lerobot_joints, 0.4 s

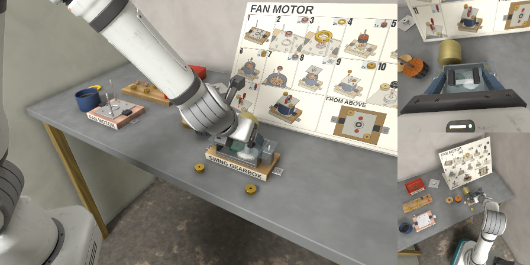R joints 81 19 127 96 26 53, 236 -505 78, 52 -47 -72, -67 -74 1, 87. Torso joints 497. Base. Camera -285 -359 461, 82 -6 -56, -12 -99 -8
{"j1.pos": 81.3, "j2.pos": 18.9, "j3.pos": 126.9, "j4.pos": 96.0, "j5.pos": 26.2, "j6.pos": 52.7, "grip.pos": 79, "t1.pos": 497.5, "forward.pos": 0.0, "left.pos": 0.0, "turn_left.pos": 0.0}

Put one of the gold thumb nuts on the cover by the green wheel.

{"j1.pos": 81.2, "j2.pos": 18.1, "j3.pos": 126.9, "j4.pos": 94.7, "j5.pos": 26.1, "j6.pos": 54.3, "grip.pos": 79, "t1.pos": 497.7, "forward.pos": -0.1, "left.pos": 0.0, "turn_left.pos": 0.0}
